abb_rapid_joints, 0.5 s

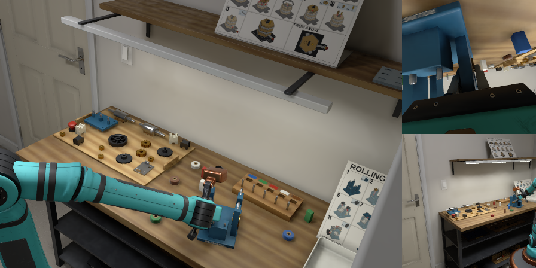R joints 35 -11 126 58 52 -94, 583 -178 76, 69 34 -64, -45 89 0, 27. Base. Camera -253 -735 1014, 68 51 -53, 64 -76 9
MoveAbsJ [34.6,-11.1,126.2,58.0,52.4,-93.7], vmax, fine, tool0;
g_MoveTo 26.8;
Set_base [0.0,0.0,0.0];

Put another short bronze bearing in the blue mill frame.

MoveAbsJ [34.6,-10.6,127.0,58.8,51.8,-95.1], vmax, fine, tool0;
g_MoveTo 0.0;
Set_base [-0.1,0.0,0.0];
